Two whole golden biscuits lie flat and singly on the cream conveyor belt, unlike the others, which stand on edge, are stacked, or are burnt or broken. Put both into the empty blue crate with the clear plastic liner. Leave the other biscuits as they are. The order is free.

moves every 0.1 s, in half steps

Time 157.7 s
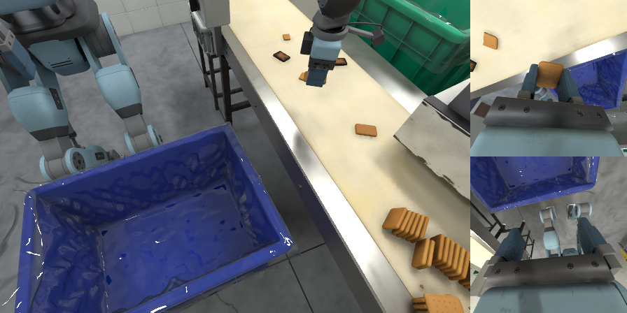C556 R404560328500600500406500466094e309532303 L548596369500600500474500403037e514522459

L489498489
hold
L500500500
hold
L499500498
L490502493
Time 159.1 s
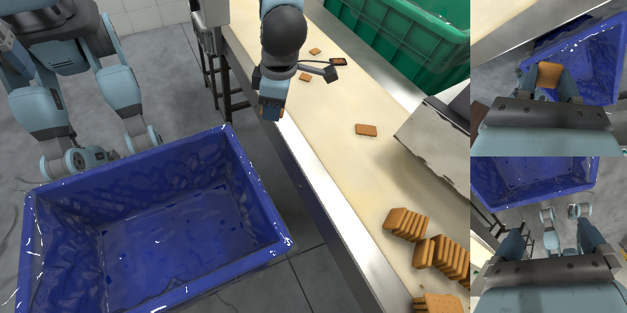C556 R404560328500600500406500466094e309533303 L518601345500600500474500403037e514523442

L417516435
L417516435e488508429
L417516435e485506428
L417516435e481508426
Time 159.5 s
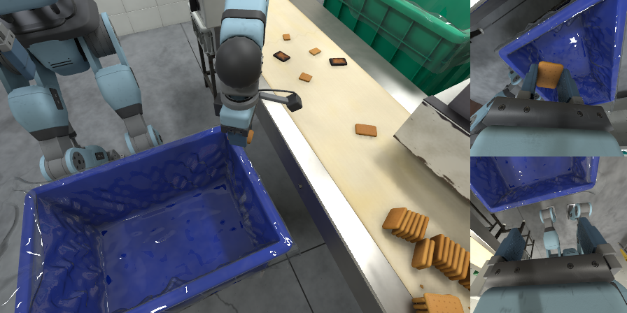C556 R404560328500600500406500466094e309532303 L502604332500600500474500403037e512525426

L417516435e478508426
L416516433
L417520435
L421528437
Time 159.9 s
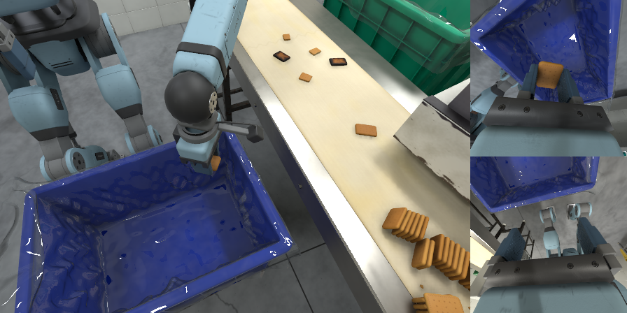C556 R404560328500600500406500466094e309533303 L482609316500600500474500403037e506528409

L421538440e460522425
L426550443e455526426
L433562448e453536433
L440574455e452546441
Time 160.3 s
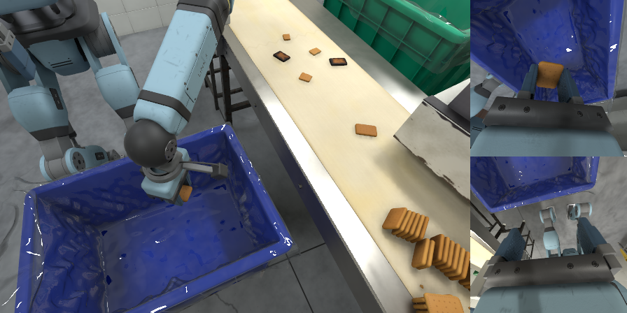C556 R404560328500600500406500466094e309532303 L468619305500600500474500403037e496534393

L449584461e450548445
L458592469e450552455
L467598477e451556462
L478602484
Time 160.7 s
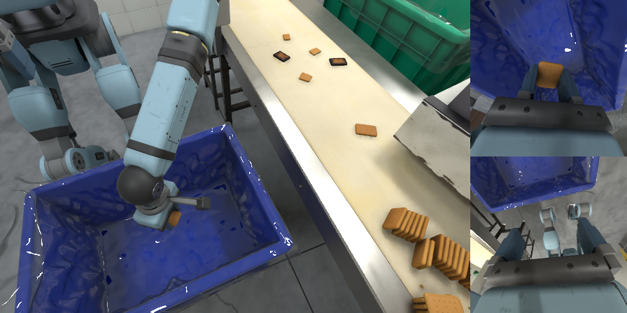C556 R404560328500600500406500466094e309532303 L457641297500600500474500403037e485546382

L485606491
L490606493
L491604495e444564483
L492594496e445556487
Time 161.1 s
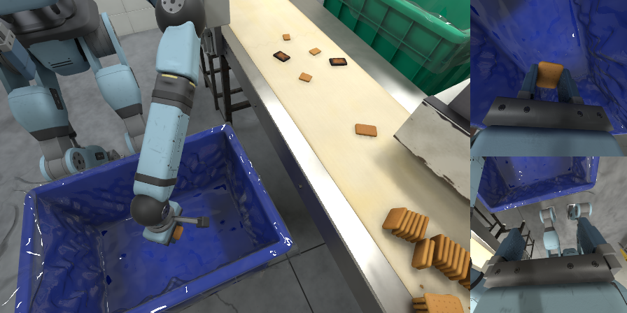C556 R404560328500600500406500466094e309532303 L454664295500600500474500403037e473561377

L496578498e449550489
L499556498
L499536498
L500518500
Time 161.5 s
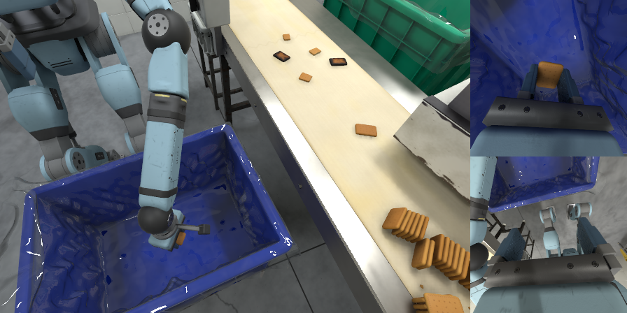C556 R404560328500600500406500466094e309532303 L453675295500600500474500403037e463570375

hold
hold
hold
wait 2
R500506500e500506500 L500506500e499504498
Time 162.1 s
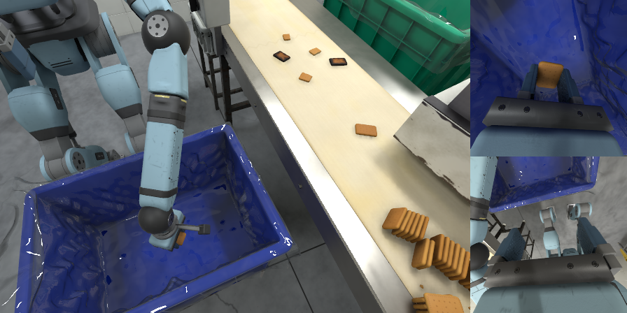C556 R404560328500600500406500466094e309532303 L453675295500600500474500403037e463570375

R500514500e500516500 L500514500e499514498
R500526500e500526500 L500526500e500526500
R500534500e500534500 L500536500e500536500
R500542500e500540500 L500544500e497542500
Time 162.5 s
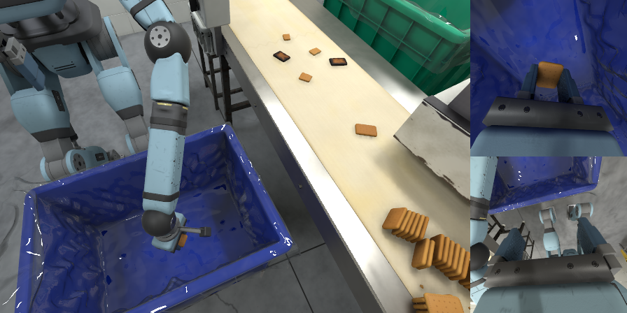C556 R404566328500600500406500466094e309538303 L453682295500600500474500403037e462575375

R500550500e500544500 L502550499e492548499
R500548500e500544500 L502546499e494544499
R500544500e500542500 L500542500e497542500
R500538500e500538500 L500536500e501538502
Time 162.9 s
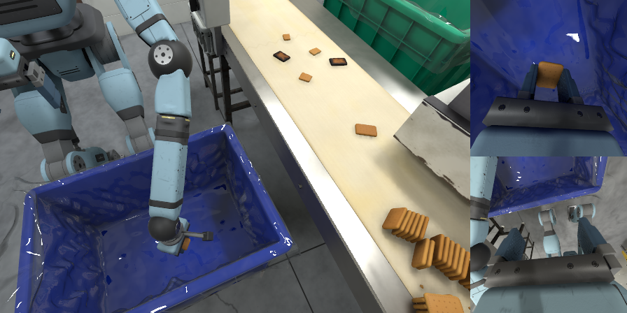C556 R404577328500600500406500466094e309547303 L453692295500600500474500403037e461585375

R500534500e500536500 L498536501e503536500
R500536500e500538500 L500538500e502538499
R500542500e500540500 L500542500e500542500
R500540500e500540500 L500540500e503540500
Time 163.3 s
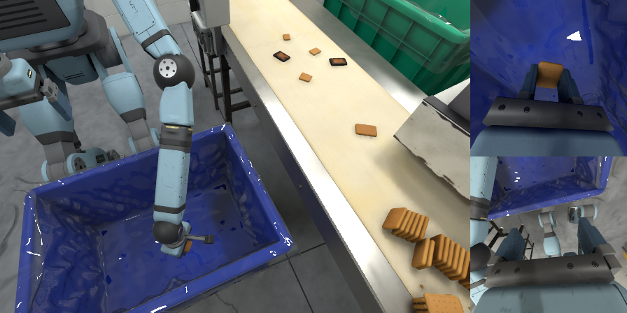C556 R404584328500600500406500466094e309556303 L453700295500600500474500403037e461594375

R500540500e500542500 L500540500e503540500
R500542500e500542500 L500540500e500542500
R500542500e500542500 L500542500e497542500
R500538500e500538500 L500540500e500538500
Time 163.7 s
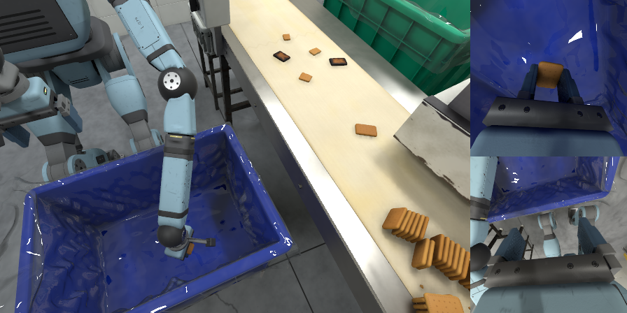C556 R404594328500600500406500466094e309565303 L453710295500600500474500403037e461603375

R500538500e500538500 L500538500e502538499
R500538500e500540500 L500538500e503540500
R500542500e500542500 L500540500e500542500
R500542500e500540500 L500542500e500540500
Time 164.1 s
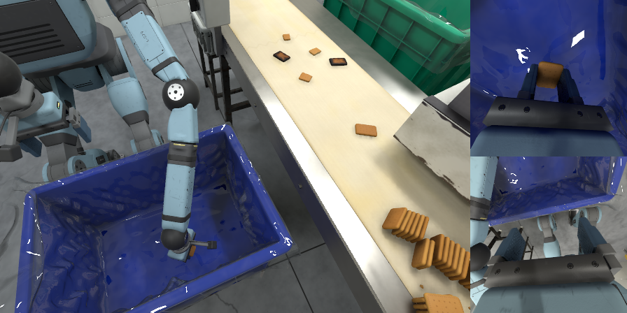C556 R404602328500600500406500466094e309574303 L453718295500600500474500403037e462612375

R500540500e500540500 L500540500e500540500
R500538500e500540500 L500540500e500540500
R500538500e500540500 L500538500e503538500
R500532500e500536500 L500532500e508534501
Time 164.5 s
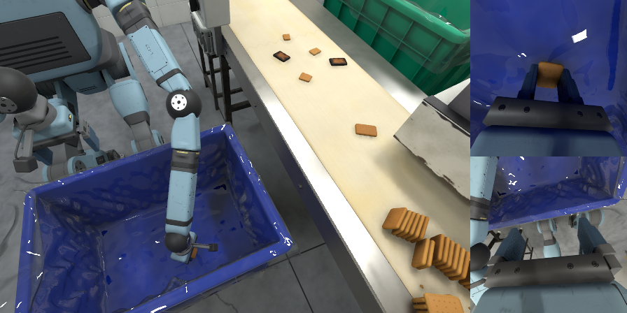C556 R404612328500600500406500466094e309583303 L453727295500600500474500403037e462621375

R500522500e502526499 L500520500e511524501
R500510500e500516500 L502510499
Re500504500
hold
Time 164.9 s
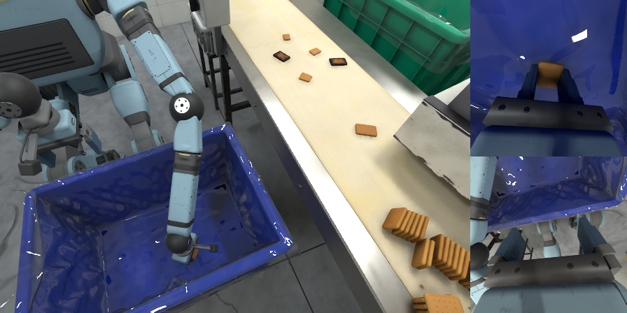C556 R404614328500600500406500466094e309586303 L453729295500600500474500403037e463624375

L498502501
hold
L500500500500500500525
hold
hold
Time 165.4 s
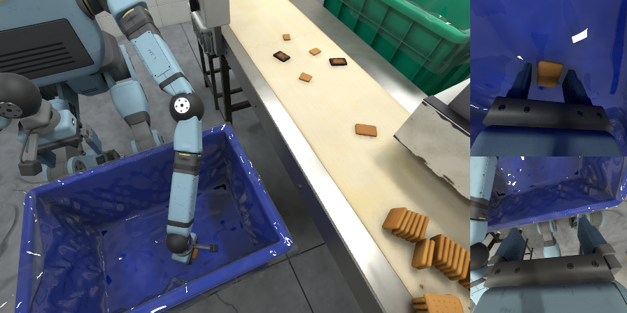C556 R404614328500600500406500466094e309586303 L453729295500600500474500403056e463624375

hold
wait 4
R500498500 L500498500
R500492500e500492500 L500492500e500492500
R500482500e500482500 L500482500e497482500
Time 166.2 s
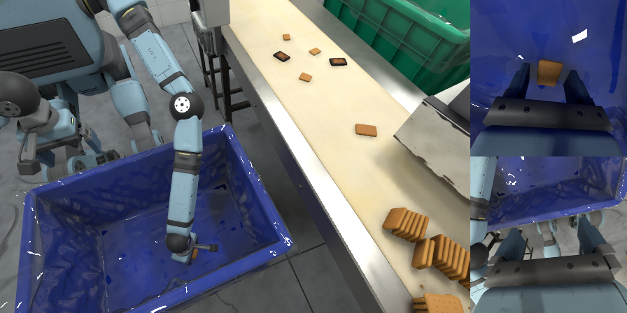C556 R404612328500600500406500466094e309586303 L453728295500600500474500403062e463623375

R500470500e500470500 L500472500e497470500
R500462500e500462500 L500464500e500462500
R500454500e500458500 L500454500e506456501
R500450500e502454499 L498448501e510454503
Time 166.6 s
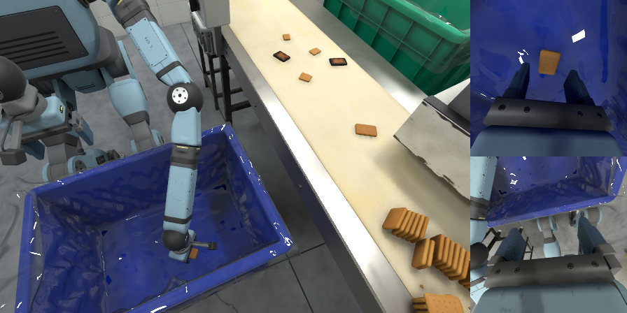C556 R404603328500600500406500466094e309578303 L453719295500600500474500403062e464615375

R500456500e500456500 L500454500e504458502
R500462500e500462500 L500462500e499460498
R500462500e500462500 L500464500e500460500
R500462500e500462500 L500462500e500462500
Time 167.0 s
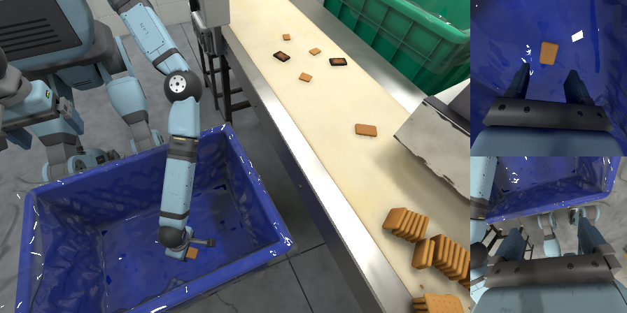C556 R404595328500600500406500466094e309568303 L453711295500600500474500403062e464606375

R500462500e500462500 L501460502e501462502
R500462500e500462500 L500462500e498462501
R500460500e500460500 L500460500e500460500
R500462500e500460500 L500462500e499460498
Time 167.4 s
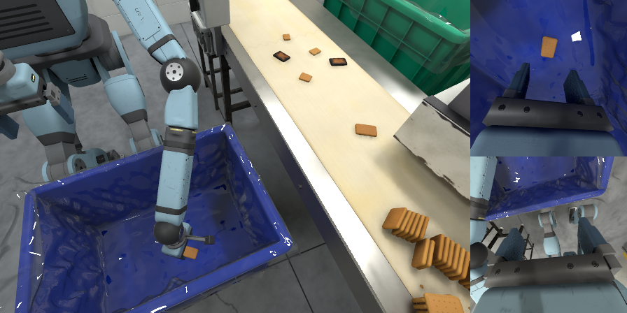C556 R404585328500600500406500466094e309560303 L453701295500600500474500403062e464597375

R500464500e500462500 L500464500e497462500
R500462500e500462500 L500462500e498462501
R500458500e500460500 L500458500e500460500
R500458500e500458500 L500458500e500458500
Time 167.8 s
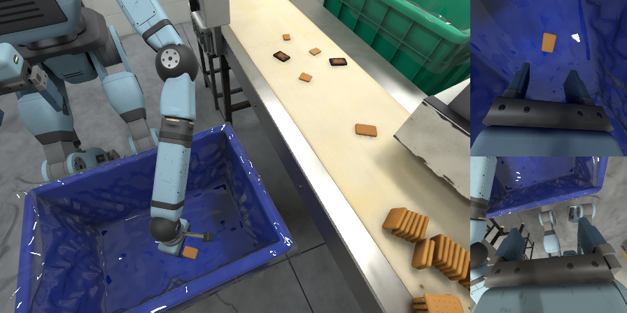C556 R404576328500600500406500466094e309551303 L453692295500600500474500403062e464588375

R500460500e500460500 L500460500e499460498
R500460500e500460500 L500460500e500460500
R500460500e500460500 L500460500e500460500
R500460500e500458500 L500460500e500460500
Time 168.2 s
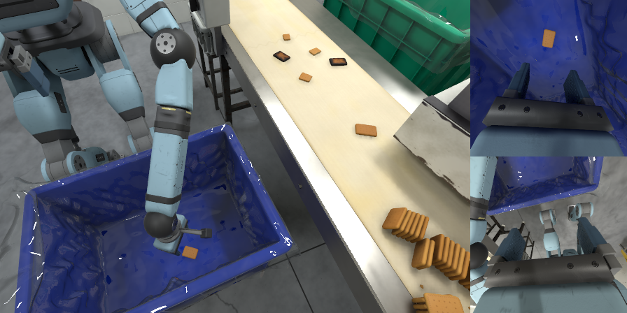C556 R404567328500600500406500466094e309542303 L453683295500600500474500403062e464579375

R500462500e500460500 L500462500e499462498
R500464500e500462500 L500464500e497462500
R500468500e500466500 L500468500e494466499
R500476500e498472501 L500476500e490472497
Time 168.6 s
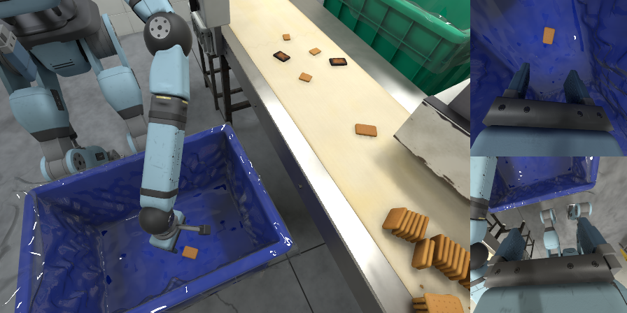C556 R404560328500600500406500466094e309534303 L453676295500600500474500403062e464571375

R500488500e500484500 L500488500e493484498
R500496500 Le498496501
hold
hold
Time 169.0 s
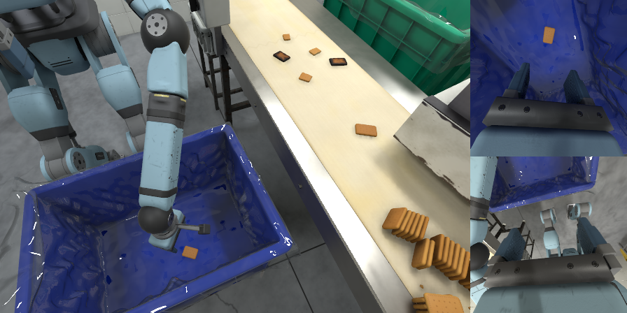C556 R404559328500600500406500466094e309532303 L453675295500600500474500403062e463569375

hold
hold
L500486500
L501470502
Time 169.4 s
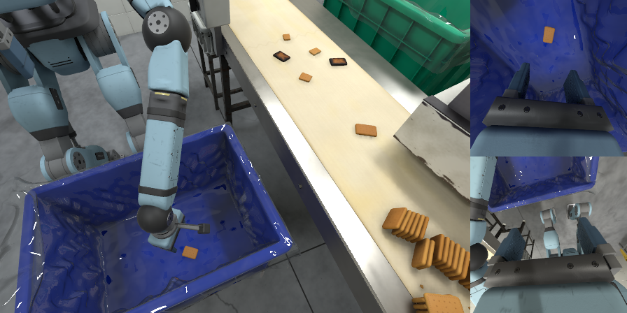C556 R404559328500600500406500466094e309532303 L453674295500600500474500403062e464568375

L501452504
L502436506
L502416506e553440510
L502404506e554432511
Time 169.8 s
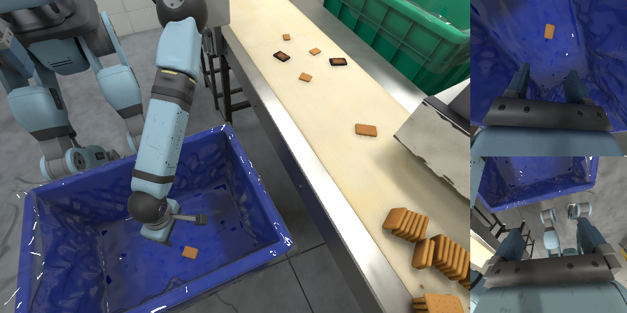C556 R404559328500600500406500466094e309531303 L454657296500600500474500404062e474559378

L503398508e552434515
L503396508e547438519
L510398510e544440521
L519400515e545442529
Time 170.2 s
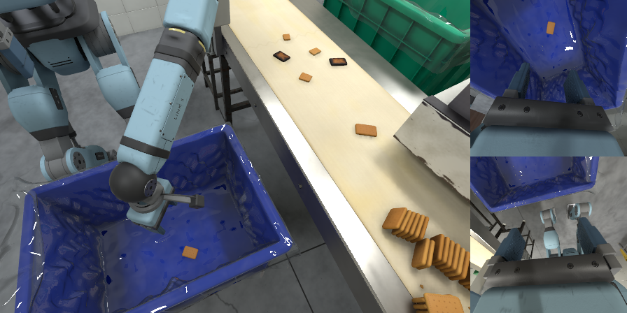C556 R404559328500600500406500466094e309531303 L455637298500600499474500403062e485545382

L535408523e548448539
L552418528e546450540
L568434533499498496500
L581448536498498491500
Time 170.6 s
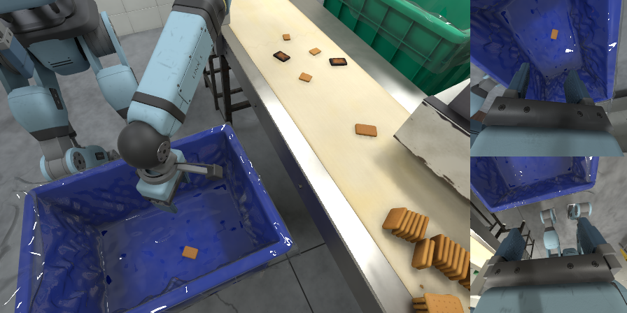C556 R404559328500600500406500466094e309532303 L468618305503600499475499403062e495534391

L589466540498498491500
L593480542500498493500e536480556
L596486542500498493500e531480554
L595488541498500491500e527484552
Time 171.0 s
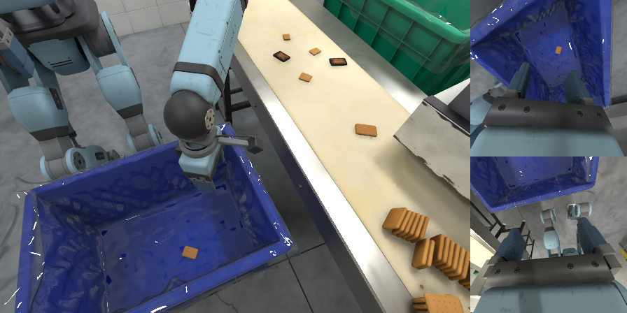C556 R404559328500600500406500466094e309532303 L488613314509600498476500403062e503529404

L595492541498500491500e525488552
L596492542500498493500e522490551
L596490542500498493500e520492553
L595490541498498491500e518490549
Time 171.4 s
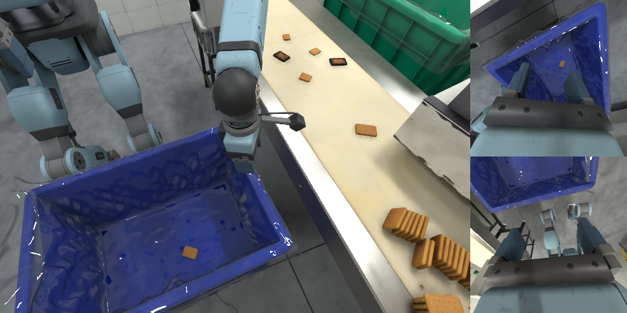C556 R404559328500600500406500466094e309531303 L507611322514599497476500403062e508526416

L595492541498498491500e515492546
L596490542500500493500e514494547
L596490542498500494500e512492541
L596490542498498494500
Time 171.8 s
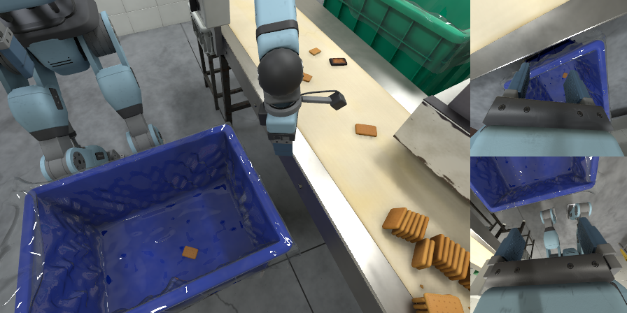C556 R404559328500600500406500466094e309531303 L531609333520598495477500403062e512525426

L595490541498498491500
L595492541498498491500
L596490542498500491500
L596490542500500493500
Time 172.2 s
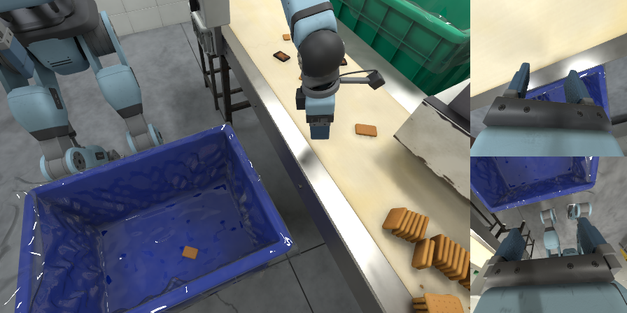C556 R404559328500600500406500466094e309531303 L552607342526597494478500403062e513525433

L595490541498498494500e503498518
L590492539497498492500e503494513
L581490536498498491500
L566492530
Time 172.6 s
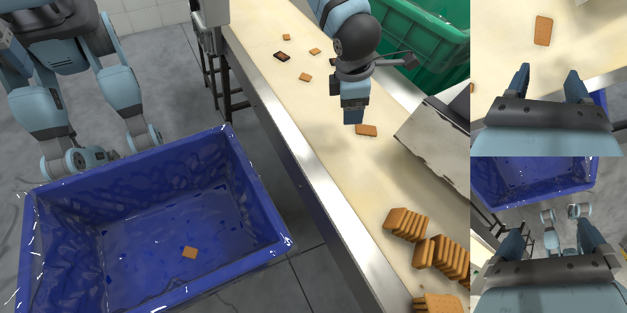C556 R404559328500600500406500466094e309531303 L571605350530595494479500402062e514525436

L547496522499500496500
L530498512
L515498506
hold
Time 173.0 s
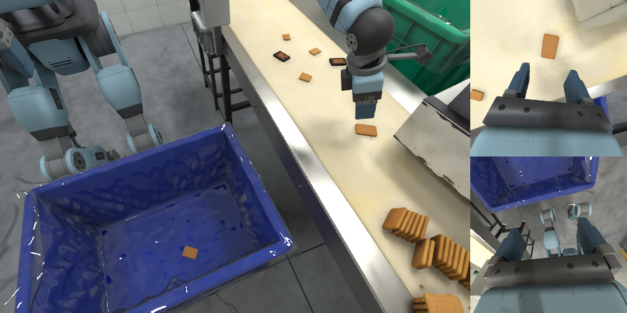C556 R404559328500600500406500466094e309531303 L576604353532595493479500402062e514525437

hold
L500500500
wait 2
L504506499
L510516497500500500496
L515526496
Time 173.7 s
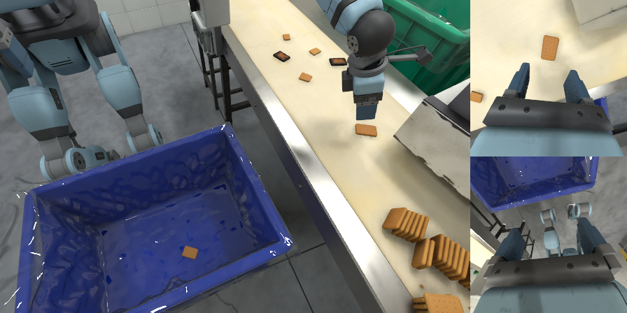C556 R404559328500600500406500466094e309532303 L577605353532595493479500402062e513526435

L519532495500500500497
L521532494
L521532494500500500497
L520534497
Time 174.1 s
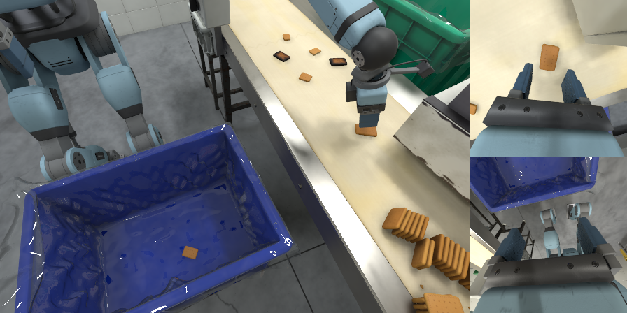C556 R404559328500600500406500466094e309531303 L582613352531595493479500402053e512531429

L519534495
L516534495
L515532496
L512528499
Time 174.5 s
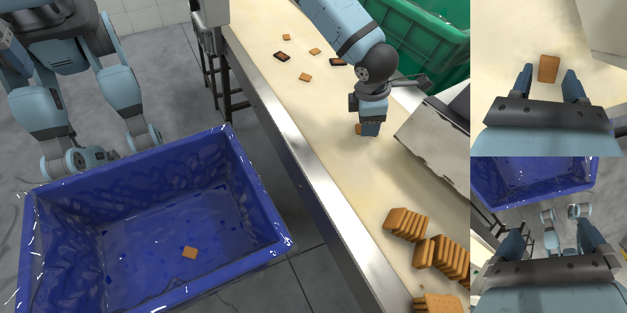C556 R404559328500600500406500466094e309531303 L586621351531595493479500402053e509538422

L507522500
L504512499
hold
L500500500
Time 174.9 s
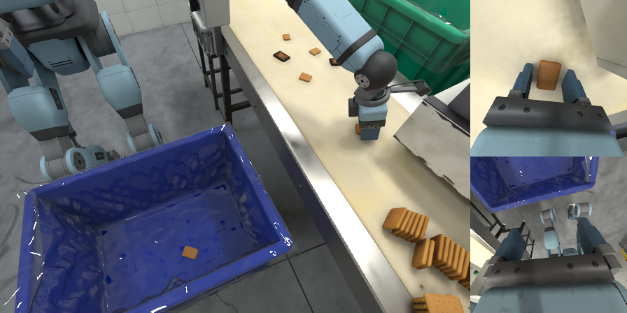C556 R404559328500600500406500466094e309531303 L587624351531595493479500402053e508540419

L501500502500500500497
hold
L500500500
L500500500500500500497
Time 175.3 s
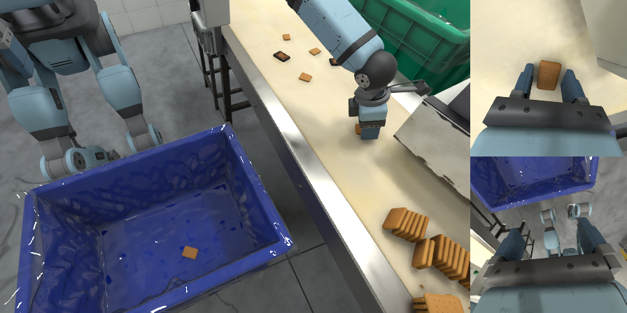C556 R404559328500600500406500466094e309532303 L587624351531595493479500402047e508540420

L500500500
L500500500500500500497
hold
L500500500500500500497
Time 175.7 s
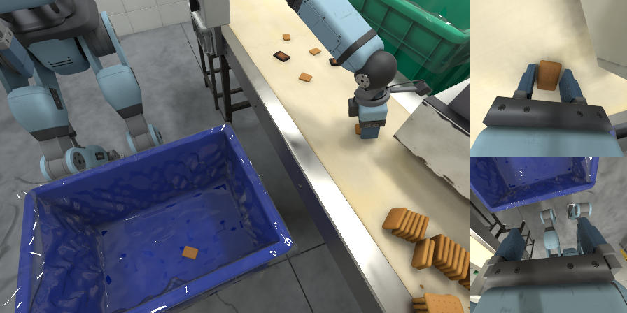C556 R404559328500600500406500466094e309532303 L587624351531595493479500402041e508540420

hold
L500500500500500500497
hold
L500500500500500500497
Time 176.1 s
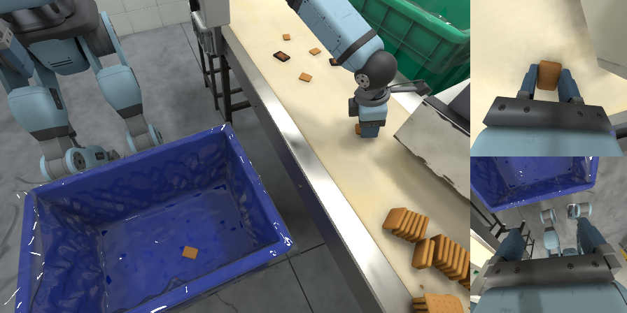C556 R404559328500600500406500466094e309532303 L587624351531595493479500402038e508540420

hold
L500500500500500500497
hold
L500500500500500500497
L500498500
L497488500e504480505
L493476500e509472515
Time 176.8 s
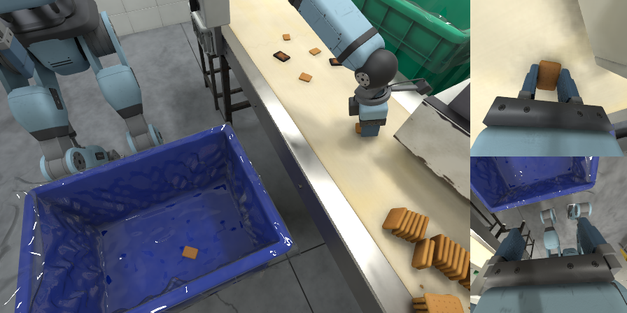C556 R404559328500600500406500466094e309531303 L587623351531595493479500402035e508539420

L484458502
L478444504
L472430496
L465424484500500500500
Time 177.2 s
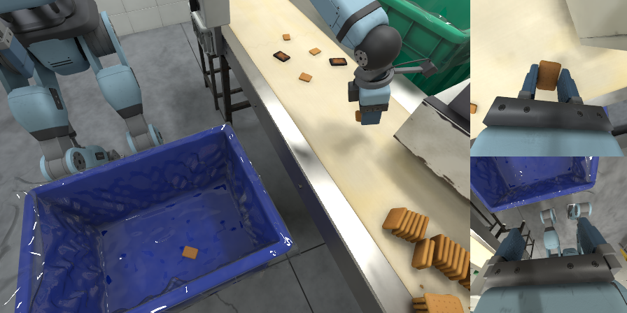C556 R404559328500600500406500466094e309531303 L581609350532595493479500402035e512530429

L458428465
L451440449e501468489
L449456433
L451470427
